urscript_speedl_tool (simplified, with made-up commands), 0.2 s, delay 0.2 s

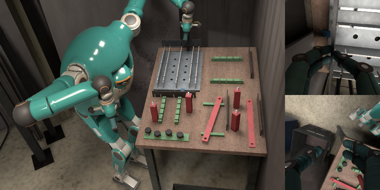R -265 1008 874, 0 100 0, -22 0 98, 39, tips 0 -29 146, 12 27 147, -12 27 147. L 101 1150 1628, -9 99 12, -17 10 -98, 0, tips 0 7 145, 12 -8 146, -12 -8 146. Base. Camera 1267, -10 69 71, 99 14 0

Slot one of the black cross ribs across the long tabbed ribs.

right: speedl(in_tool([0.000, 0.000, 0.000, 0.00, 0.00, 0.00]), a=5)
right: rq_move(175)
right: set_thumb([0.000, 0.000, 0.000])
right: set_index([0.000, 0.000, 0.000])
right: set_middle([0.000, 0.000, 0.000])
left: speedl(in_tool([0.003, 0.003, 0.025, 0.00, 0.00, 0.00]), a=5)
left: rq_move(254)
left: set_thumb([0.000, 0.004, 0.005])
left: set_index([0.000, 0.000, 0.000])
left: set_middle([0.000, 0.005, -0.005])
set_base([0.000, 0.000, 0.00])
